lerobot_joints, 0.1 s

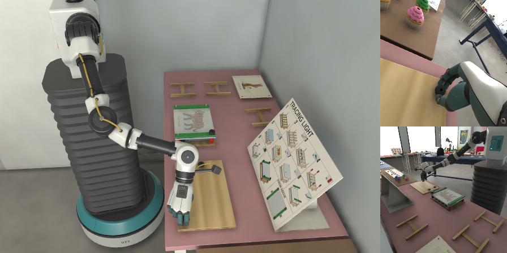R joints 2 51 64 15 -82 102, 272 -715 29, 0 0 -100, -42 -91 0, 18, tips 15 29 124, 24 63 125, 7 61 125, -10 40 61, -21 39 55. Torso joints 446. Base. Camera 143 -1299 906, 19 76 -62, 97 -24 1
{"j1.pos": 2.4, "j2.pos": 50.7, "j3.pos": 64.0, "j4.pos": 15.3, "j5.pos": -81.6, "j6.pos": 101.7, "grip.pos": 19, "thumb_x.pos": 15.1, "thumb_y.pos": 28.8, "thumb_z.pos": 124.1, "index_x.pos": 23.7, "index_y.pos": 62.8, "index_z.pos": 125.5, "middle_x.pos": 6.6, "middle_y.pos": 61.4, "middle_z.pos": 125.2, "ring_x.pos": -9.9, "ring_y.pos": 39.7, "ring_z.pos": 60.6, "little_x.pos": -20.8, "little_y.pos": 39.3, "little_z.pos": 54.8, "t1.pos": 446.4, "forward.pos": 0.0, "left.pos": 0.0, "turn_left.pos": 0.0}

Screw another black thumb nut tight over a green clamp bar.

{"j1.pos": 2.0, "j2.pos": 51.3, "j3.pos": 64.9, "j4.pos": 15.9, "j5.pos": -82.2, "j6.pos": 101.9, "grip.pos": 4, "thumb_x.pos": 16.1, "thumb_y.pos": 42.8, "thumb_z.pos": 120.1, "index_x.pos": 22.5, "index_y.pos": 55.5, "index_z.pos": 123.4, "middle_x.pos": 5.5, "middle_y.pos": 54.3, "middle_z.pos": 122.2, "ring_x.pos": -9.9, "ring_y.pos": 40.7, "ring_z.pos": 58.2, "little_x.pos": -20.7, "little_y.pos": 39.3, "little_z.pos": 53.4, "t1.pos": 446.4, "forward.pos": 0.1, "left.pos": 0.0, "turn_left.pos": 0.0}
